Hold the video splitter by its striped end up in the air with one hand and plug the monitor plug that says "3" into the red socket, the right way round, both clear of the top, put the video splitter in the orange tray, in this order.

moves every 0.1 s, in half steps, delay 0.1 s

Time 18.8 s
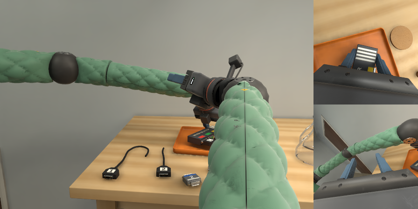C510 R516510410449491586576542550058e491537250 L561569474536585538573499432056e415499460

L497508497
hold
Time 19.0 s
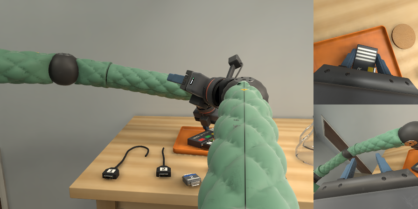C510 R516510410449491586576542550058e491536250 L561571474536585538573499432056e415500459

L496498499
hold
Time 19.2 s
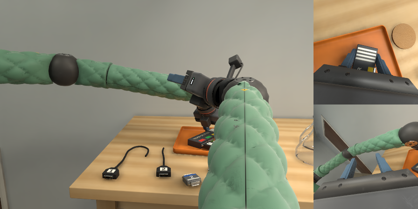C510 R516510410449491586576542550058e491536250 L561571474536585538573499432056e415501459

hold
hold
L496496499
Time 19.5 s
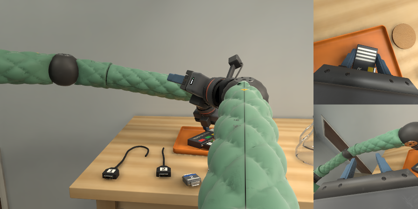C510 R516510410449491586576542550058e491536250 L561571474536585538573499432056e415501459

R496496501
R494496502
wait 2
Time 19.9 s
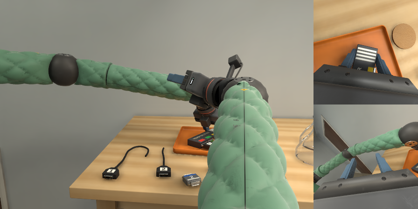C510 R516510410449491586576542550058e491536251 L561571474536585538573499432056e415501459

hold
L496498499500500500519
hold
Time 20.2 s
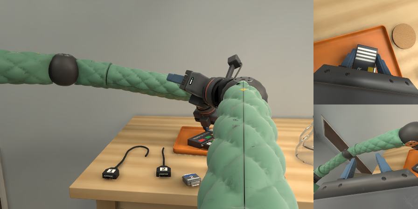C510 R516510411449491586576542550058e491536251 L561571474536585538573499432056e415501459

hold
hold
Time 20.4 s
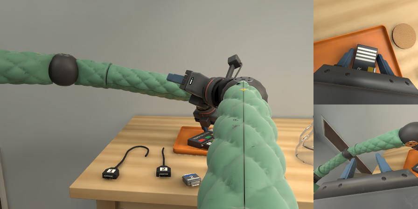C510 R516510411449491586576542550058e491536251 L561571474536585538573499432075e415501459

L496496501
hold
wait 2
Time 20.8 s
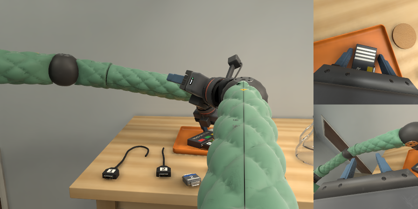C510 R516510411449491586576542550058e491536251 L561571474536585538573499432075e415501459

L496488499
L496476499
L492456500
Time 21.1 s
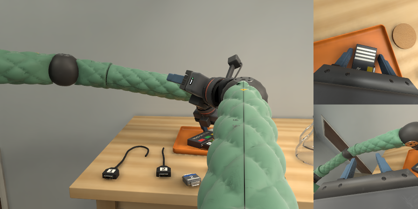C510 R516510411449491586576542550058e491536251 L561571474536585538573499432075e415501459

L482436503
R496496501 L468420512
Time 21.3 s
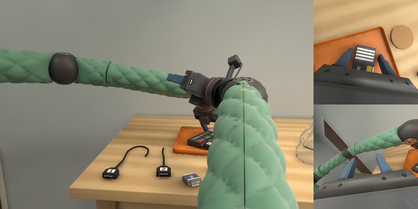C510 R516510411449491586576542550058e491536251 L561567474536585538573499432075e414499460

L453414517e475462535
L443416520e468458539
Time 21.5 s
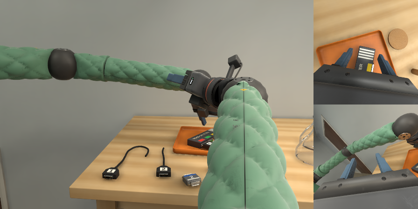C510 R516510411449491586576542550058e491536251 L558560475536585538573499432075e411495465

Re503506516 L443418518
L448428516e472474530
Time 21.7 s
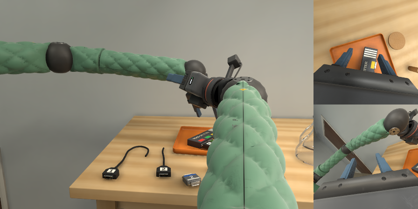C510 R516510411449491586576542550058e491537251 L553551477537585538573499432075e406488471

L462442512
L473474508
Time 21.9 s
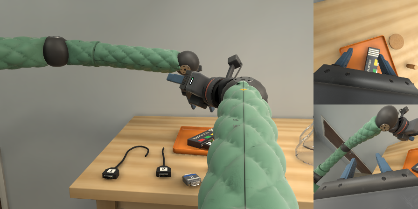C510 R516509411449491586576542550058e491536250 L548543478537585538573499432075e401483477

R500496500
L496494501
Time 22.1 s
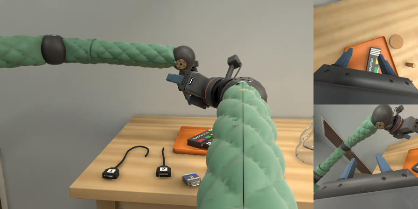C510 R516510411449491586576542550058e491537250 L545540479537585538573499432075e399482479

hold
L496496499
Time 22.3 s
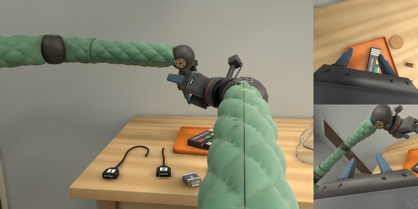C510 R516510411449491586576542550058e491537251 L545540480536585538573499432075e399482479

hold
R496496501
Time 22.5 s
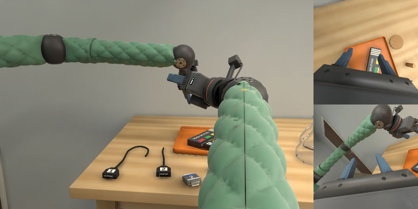C510 R516510411449491586576542550058e491537251 L545540480536585538573499432075e399482479

L494498500
hold
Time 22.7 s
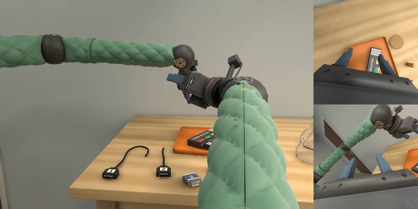C510 R516510411449491586576542550058e491537251 L545540480536585538573499432075e399482479

L494496502
L496496501
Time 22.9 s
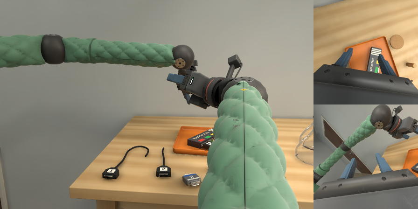C510 R516510411449491586576542550058e491537251 L544540480536585538573499432075e398482480

hold
hold
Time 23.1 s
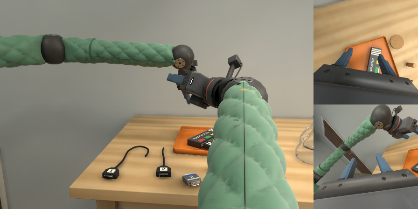C510 R516510411449491586576542550058e491537251 L544540480536585538573499432075e398482480

hold
hold
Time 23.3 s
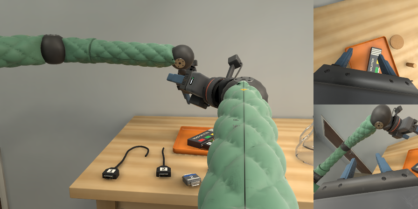C510 R516510411449491586576542550058e491537251 L544540480536585538573499432075e398482480

hold
hold
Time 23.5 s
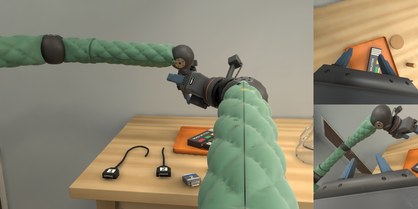C510 R516510411449491586576542550058e491537251 L544540480536585538573499432075e398482480

hold
hold
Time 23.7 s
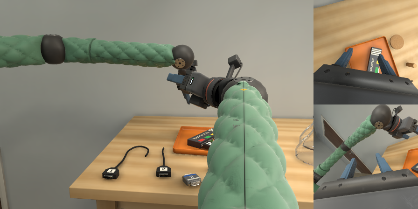C510 R516510411449491586576542550058e491537251 L544540480536585538573499432075e398482480

done
